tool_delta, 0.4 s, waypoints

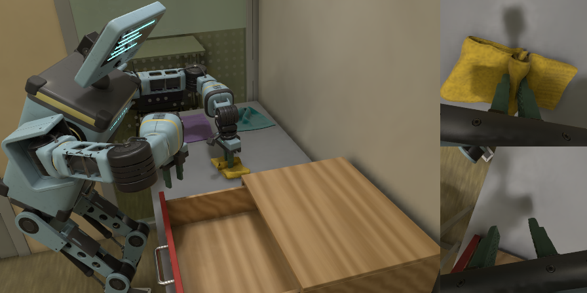R -183 685 989, -1 100 1, 59 0 81, 44. L -2 770 1211, 0 100 0, -49 -1 87, 13. Base. Camera 793, -2 50 87, 100 5 0

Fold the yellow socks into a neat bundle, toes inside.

R500500500 L491506435500500508494 B500500500
